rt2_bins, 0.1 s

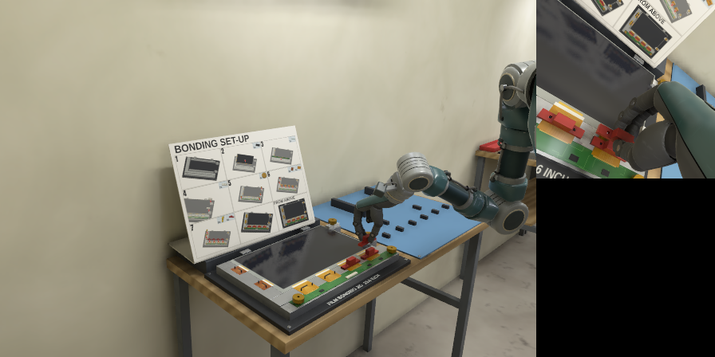R 384 -220 86, 0 0 -100, 60 -80 0, 7, tips 14 37 124, 23 58 125, 6 59 125, -10 43 56, -22 41 51. Base. Camera 693 796 565, -5 -95 -30, -100 5 1

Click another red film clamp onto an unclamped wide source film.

0 143 139 128 128 128 128 255 128 128 128 128 128 128 128 128 128 128 128 128 128 128 128 128 128 128
